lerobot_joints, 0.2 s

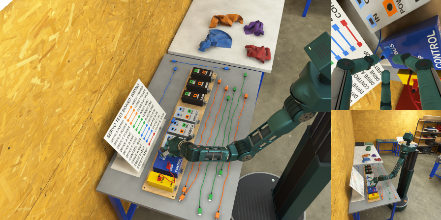R joints -13 30 81 -58 -82 -86, 660 0 134, 53 -17 -83, -15 94 -29, 31, tips 0 -24 152, 20 12 152, -20 12 152. Torso joints 706. Base. Camera 558 840 1556, 7 -62 -78, -100 -5 -5
{"j1.pos": -13.4, "j2.pos": 30.2, "j3.pos": 80.9, "j4.pos": -57.6, "j5.pos": -81.9, "j6.pos": -86.2, "grip.pos": 21, "thumb_x.pos": 0.0, "thumb_y.pos": -23.5, "thumb_z.pos": 152.0, "index_x.pos": 20.5, "index_y.pos": 11.8, "index_z.pos": 152.2, "middle_x.pos": -20.5, "middle_y.pos": 11.8, "middle_z.pos": 152.2, "t1.pos": 705.7, "forward.pos": 0.0, "left.pos": 0.0, "turn_left.pos": 0.0}

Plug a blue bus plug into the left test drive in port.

{"j1.pos": -13.2, "j2.pos": 29.6, "j3.pos": 82.4, "j4.pos": -57.9, "j5.pos": -84.4, "j6.pos": -82.5, "grip.pos": 7, "thumb_x.pos": 0.0, "thumb_y.pos": -18.1, "thumb_z.pos": 150.5, "index_x.pos": 11.8, "index_y.pos": 6.7, "index_z.pos": 148.7, "middle_x.pos": -11.8, "middle_y.pos": 6.7, "middle_z.pos": 148.6, "t1.pos": 705.7, "forward.pos": -0.1, "left.pos": 0.0, "turn_left.pos": 0.0}
